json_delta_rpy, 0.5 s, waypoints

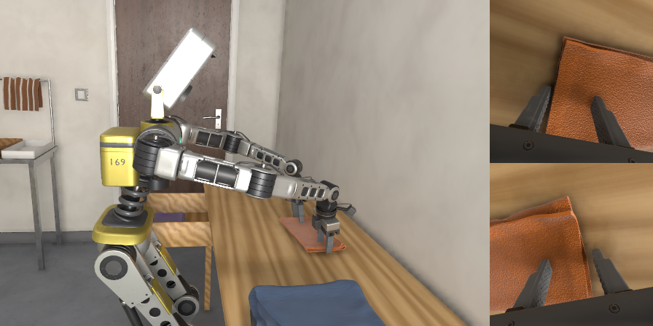R 614 -80 796, 12 18 -98, 14 -98 -16, 54. L 585 160 794, 15 -14 -98, 9 -98 16, 54. Base. Camera 171 -1209 1363, 13 96 -24, 99 -12 5

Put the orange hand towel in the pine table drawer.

{"right": {"position": {"x": 0.7, "y": 0.8, "z": -3.1}}, "left": {"position": {"x": 1.3, "y": -1.7, "z": -7.7}}}
